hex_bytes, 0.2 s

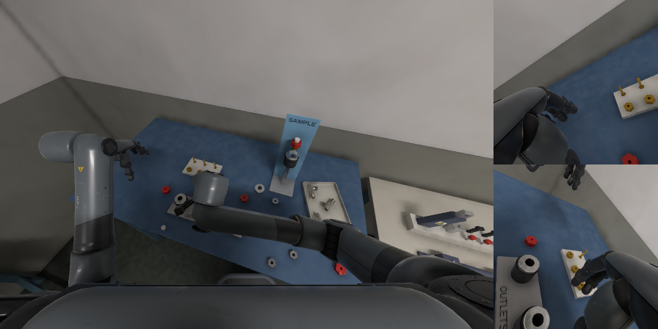R -150 532 282, -1 100 1, -49 -2 87, 69, tips 17 4 124, 27 90 124, 6 89 124, -13 40 66. L -399 473 374, 0 100 0, 1 0 -100, 96, tips 17 13 122, 29 -106 123, 6 -107 125, -18 -107 121. Base. Head 0 52. Camera 696, 0 79 62, 100 0 0

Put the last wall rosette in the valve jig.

7F37FC80180080080048580080080080080080080080080080080080080A7FA8018008008000008008008008008008008008008008008008008008006E5800800
